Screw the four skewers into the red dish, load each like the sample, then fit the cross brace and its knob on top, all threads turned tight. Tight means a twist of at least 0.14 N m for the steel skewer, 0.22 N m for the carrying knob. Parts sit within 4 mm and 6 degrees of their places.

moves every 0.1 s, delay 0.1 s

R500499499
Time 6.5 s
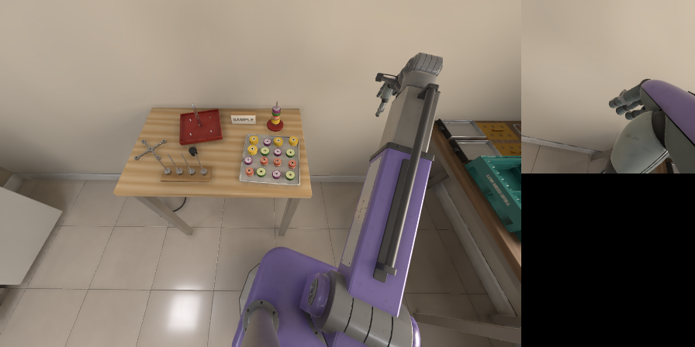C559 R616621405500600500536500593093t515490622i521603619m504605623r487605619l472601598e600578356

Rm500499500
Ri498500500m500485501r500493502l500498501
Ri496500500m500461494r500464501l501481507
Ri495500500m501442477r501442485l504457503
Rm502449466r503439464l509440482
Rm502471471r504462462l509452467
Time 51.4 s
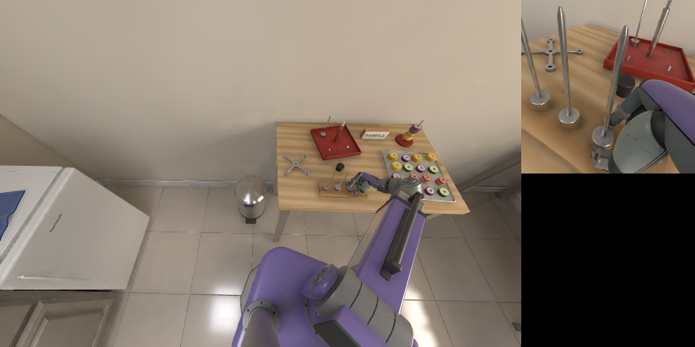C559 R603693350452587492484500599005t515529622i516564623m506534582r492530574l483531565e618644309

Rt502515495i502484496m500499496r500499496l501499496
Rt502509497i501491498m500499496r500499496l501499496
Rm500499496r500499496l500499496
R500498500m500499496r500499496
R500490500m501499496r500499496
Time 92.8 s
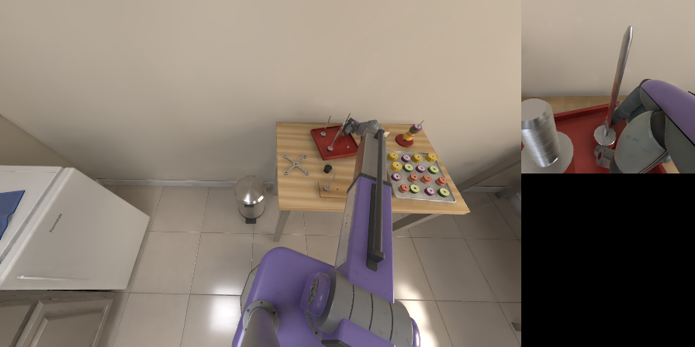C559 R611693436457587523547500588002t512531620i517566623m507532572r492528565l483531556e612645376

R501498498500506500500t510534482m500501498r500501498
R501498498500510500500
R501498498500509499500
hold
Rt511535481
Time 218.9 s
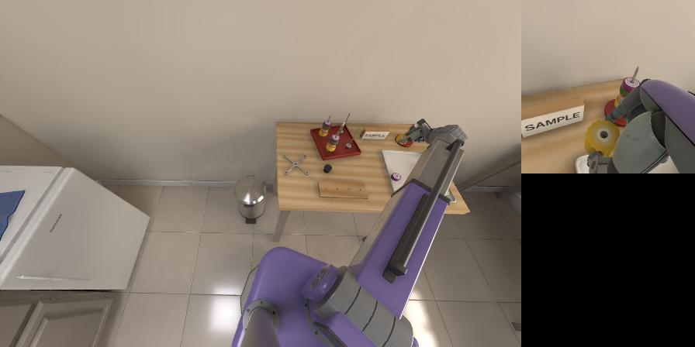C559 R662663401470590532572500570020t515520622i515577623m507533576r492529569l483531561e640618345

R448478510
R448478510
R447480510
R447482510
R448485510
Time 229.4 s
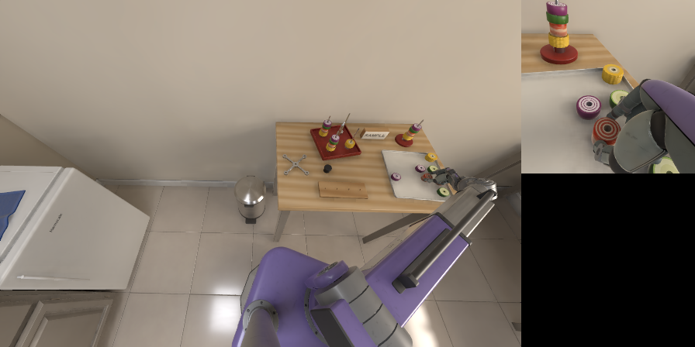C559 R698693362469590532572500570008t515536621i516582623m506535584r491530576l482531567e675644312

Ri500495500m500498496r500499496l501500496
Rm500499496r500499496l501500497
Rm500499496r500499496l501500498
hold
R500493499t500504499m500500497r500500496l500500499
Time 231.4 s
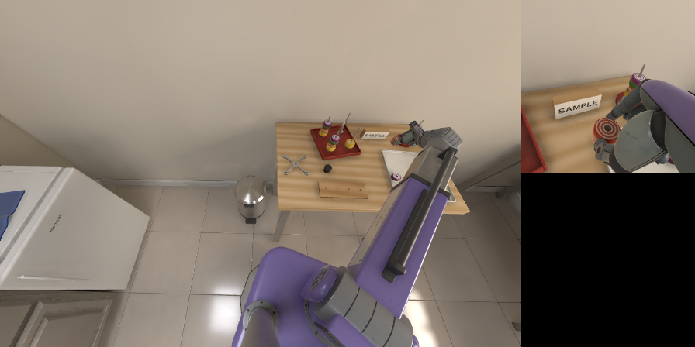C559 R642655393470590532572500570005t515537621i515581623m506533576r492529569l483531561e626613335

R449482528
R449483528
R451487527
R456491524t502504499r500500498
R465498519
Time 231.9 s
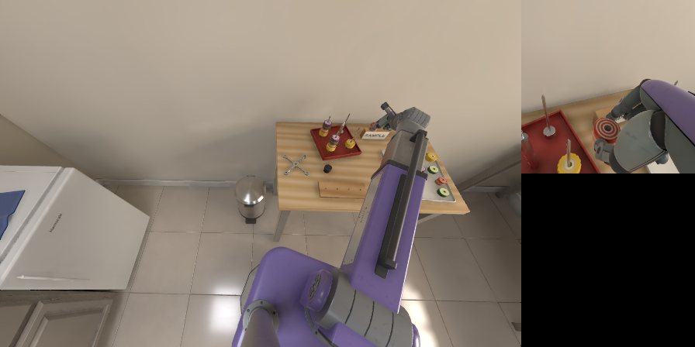C559 R618649407470590532572500570005t515537621i515581623m506533576r492529569l483531561e606607346

R477506512
R488508505
R495505501
hold
hold
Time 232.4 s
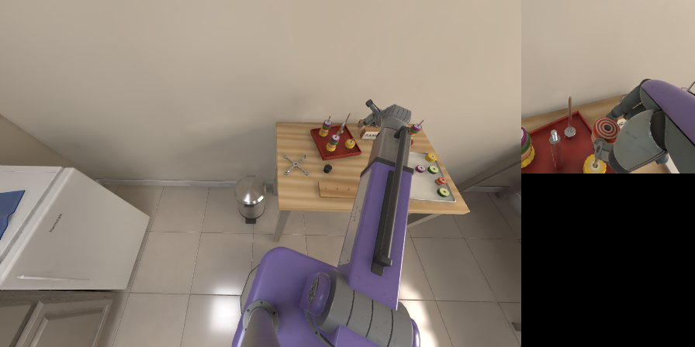C559 R614651409469590532572500570004t516537621i515581623m506533576r492529568l483531561e601609349

hold
hold
Rt500503499i500496500
R501499498
R502499498
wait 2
R500499499
hold
R500500499
R499502500
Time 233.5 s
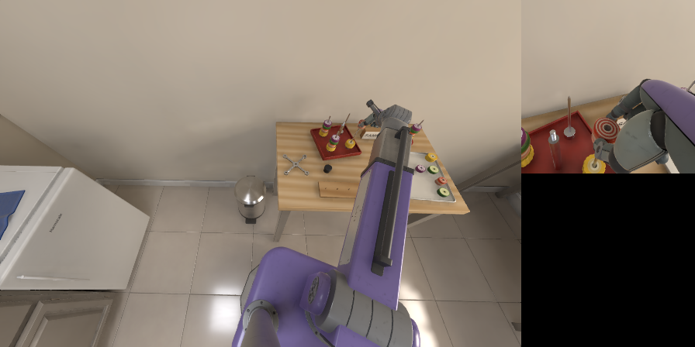C559 R614651409469590532572500570004t516537621i515581623m506533576r492529568l483531561e601609348

R499506500
R499511500
R500516499
R500521499
R500527499
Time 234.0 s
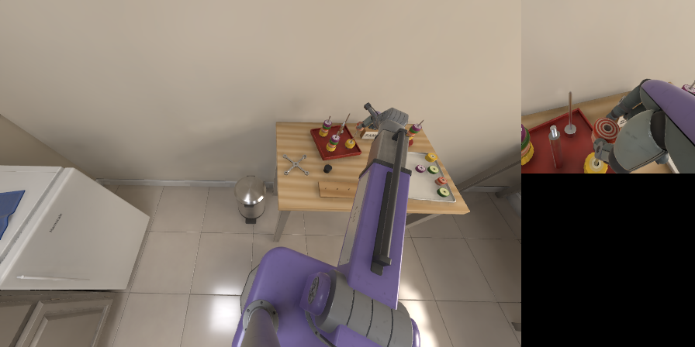C559 R614658409469590532572500570004t516537621i515581623m506533576r492529568l483531561e601614349

R500536499
R500539499
R501537498
R500530498
R500522498t499503499i500496500
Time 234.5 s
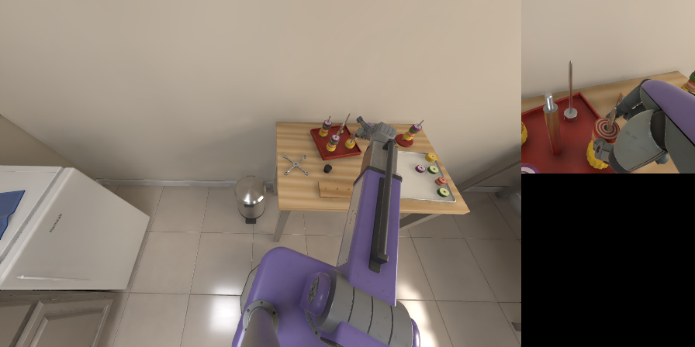C559 R614675409469590532572500570004t516537621i515581623m506533576r492529568l483531561e601629349

R500513499
hold
hold
hold
R500499499
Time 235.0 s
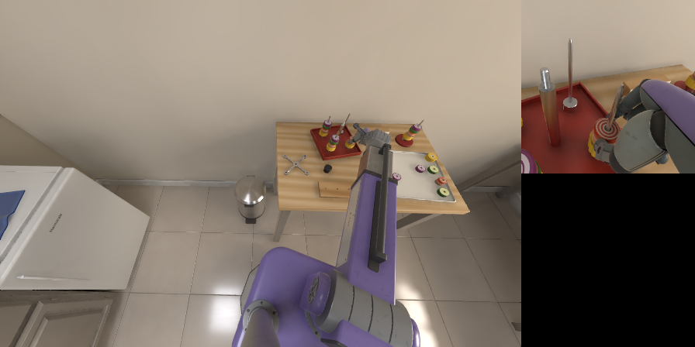C559 R614679409469590532572500570004t515537621i515581623m506533576r492529568l483531561e601632349

Ri500497500
Rt500501500i500499500r500500499
R501498499t500499500i500501500r500500499
R501497499r499500500
R501497500t500499500i500501500r499500500
R504497503t500499500i500501500r500500499
R507496505t500497500i500503500r500500499
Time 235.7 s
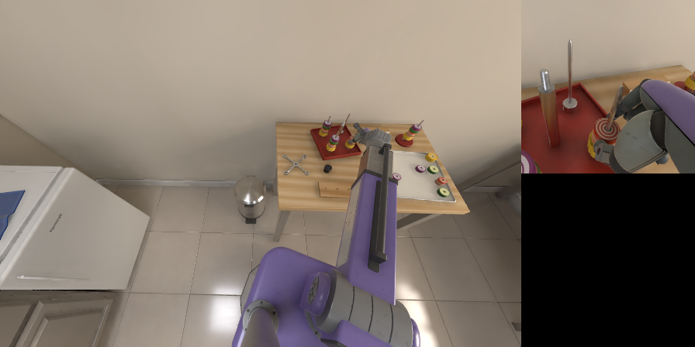C559 R614678410469590532572500570007t514535622i515583623m506533576r492529569l482531561e601632349

R509489503t500492500i500504500m500501503r500500502l500500502
R512482497t501488500i500502500m500502507r500500504l500501504
R524480489t502486499i500499500m500502508r500501507l500502505
R538484482t501490499i500497500m500501506r500502506l500502504
R550490479t500496500i500497500m500501503r500501503l500501502
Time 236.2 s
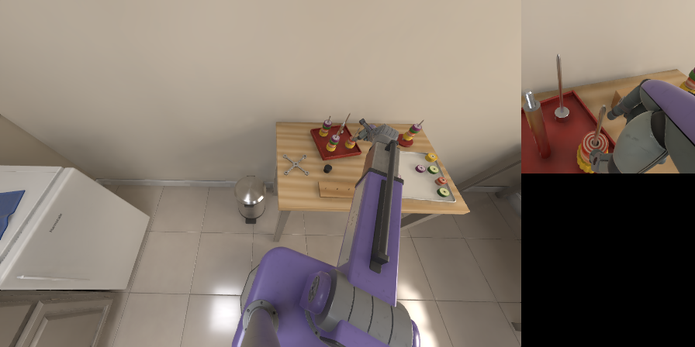C559 R624672407469590532572500570027t515518622i515584623m507535584r492530575l482532566e609626348

R556495478t500496500i500497500m500501503r499501503l500500505
R558498479l500500504
R559500478
R558502479
R558503479
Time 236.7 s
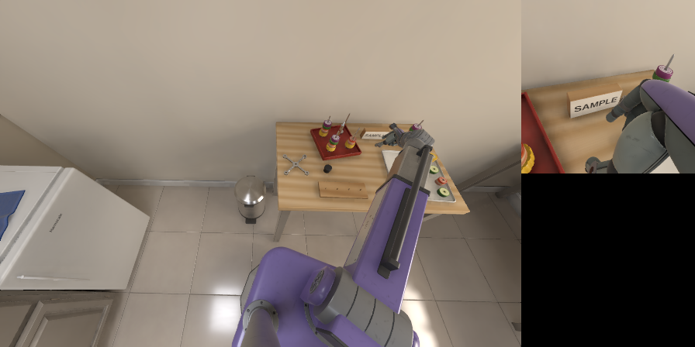C559 R649671398469590532572500570029t515514622i515582623m507536586r491531579l482532570e633626340

R558504479
R558505479
R557506480
R558507480
R558509479
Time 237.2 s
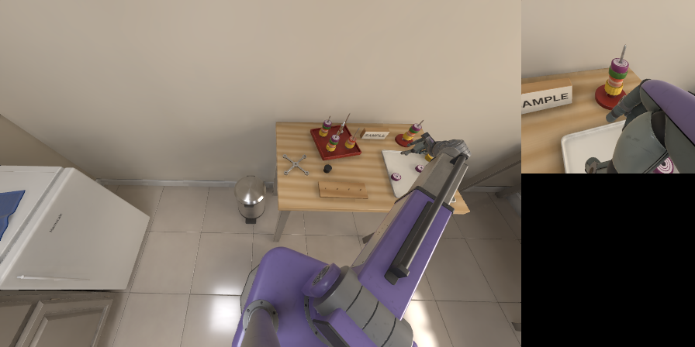C559 R680674388469590532571500570029t515514622i515581623m507536586r491531579l482532570e659628334

R556510480
R557512480
R555513481
R549515483
R541517485
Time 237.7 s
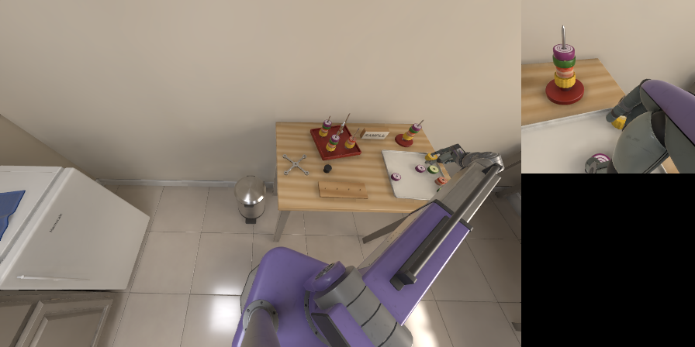C559 R705680380469589532571500570029t515514622i515581623m507536586r491531579l482532570e684634328

R527518490
R514518494
R504511498
hold
hold
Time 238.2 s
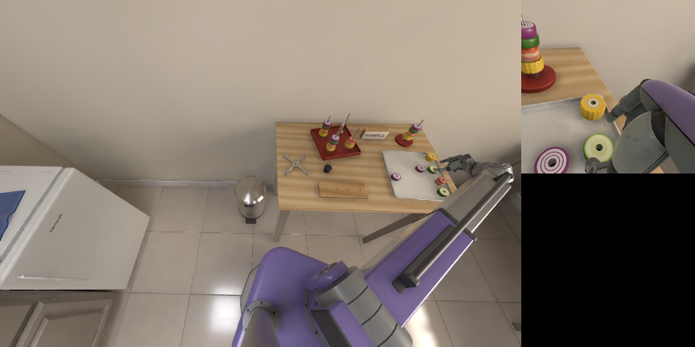C559 R715688376469590532572500570029t515514622i515581623m507536586r491531579l482532570e692640326

hold
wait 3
R498498500
hold
hold
hold
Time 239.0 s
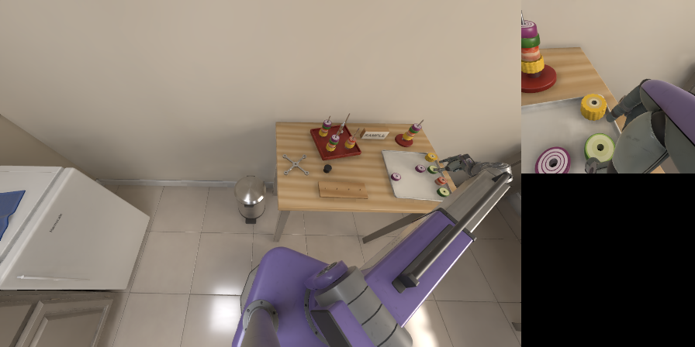C559 R715687377469590532572500570029t515514622i515581623m507536586r491531579l482532570e691640326

R500508499
R500517499i500498500
R500521499t500501500i500496500r500500499
R499517499t500505500i500491500m500499498r501499497l501500499
R499509499t500502500i500499500m500501500r500500499l500500501
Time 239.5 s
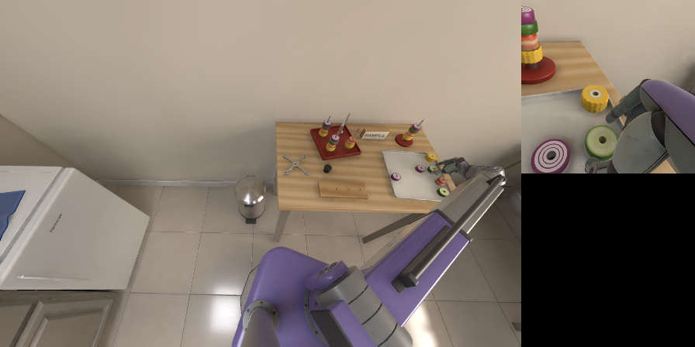C559 R715694376469590532572500570026t515515622i515577623m507536586r491531578l482532570e691646326

Rm500501501
hold
Rt500499500i500498500
Rt500503500i500494500
Rt500504500
hold
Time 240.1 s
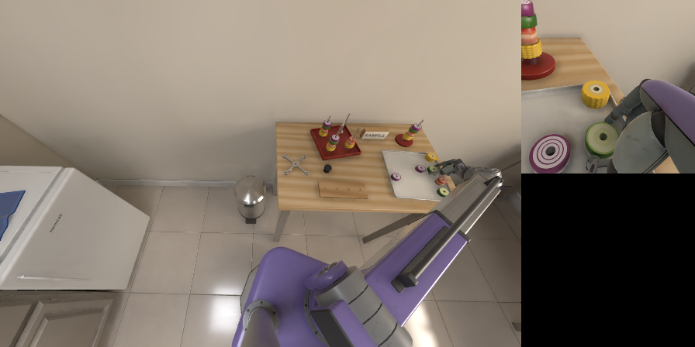C559 R715696376469590532572500570022t515518622i515574623m507537587r491531578l482532570e691647326

Rt500499500i500499500
Rt500504499i500494499m500499497r500499497l501500498
Rm500498496r501499496l502499496
Rt500506499m500498496
Rm500498496r500499496l501499496
Rm500498496r500499496l501499497
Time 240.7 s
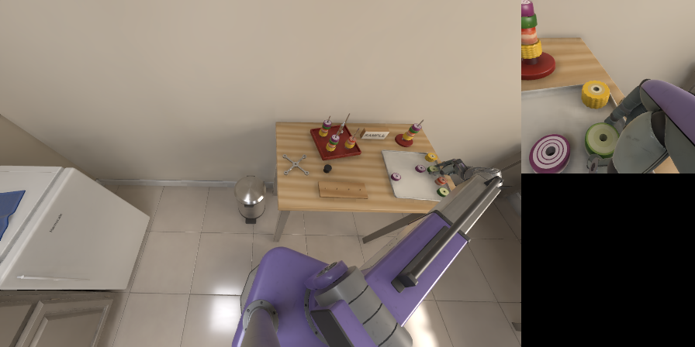C559 R715696376469590532572500570019t515519621i515572622m507534581r492530573l483531564e691647326

Rm500498496r500499496l501500497
Rm500499496r500499496l501500498
R500494499
R500484499m500500497r500500497l500500499
R493474502
R481467506
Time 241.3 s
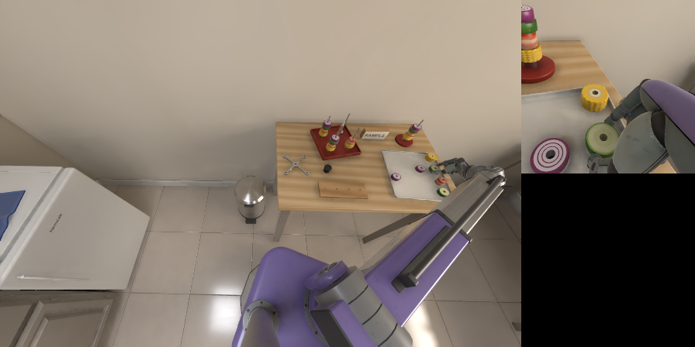C559 R713689377469590532572500570019t515519621i515572622m507533576r492529570l483531562e691643326

R467465511m500500499r500500497
R458467514
R451470517
R449472517
R448474518
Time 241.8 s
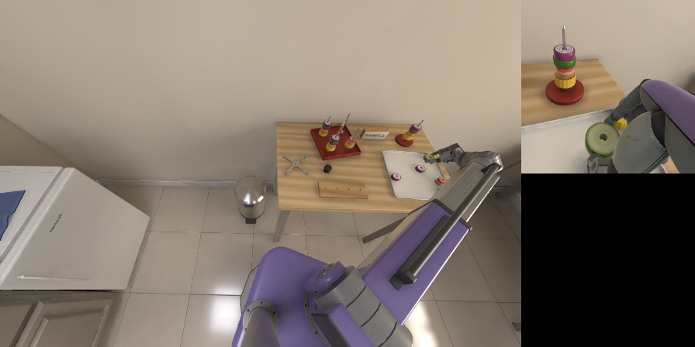C559 R692674384470590532572500570019t515519621i515572622m507533576r492529568l483531561e672630331

R448475518
R448477518
R448477518
R447478518
R446479519
